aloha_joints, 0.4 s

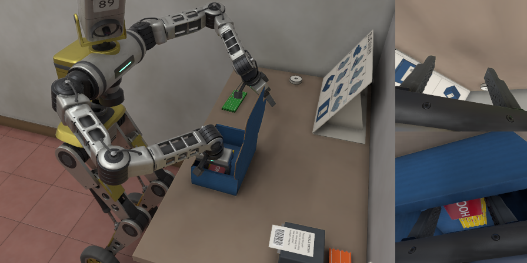R joints 76 33 -84 89 -88 71 -40, 480 -67 32, -2 37 -93, -100 -5 0, 67. L joints 102 50 -114 102 60 -82 -73, 523 330 84, 37 43 -83, -76 65 0, 77. Torso joints 347. Base. Camera 833 -992 985, -32 71 -63, 91 41 -1
[1.775, 0.876, -1.987, 1.778, 1.051, -1.427, -1.280, 0.70, 1.322, 0.579, -1.463, 1.549, -1.538, 1.239, -0.699, 0.61, 0.347, 0.000, 0.000, 0.000]

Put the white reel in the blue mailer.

[1.767, 1.062, -2.038, 1.671, 0.944, -1.208, -1.541, 0.70, 1.416, 0.596, -1.409, 1.580, -1.467, 1.343, -0.665, 0.61, 0.347, 0.000, 0.000, 0.000]
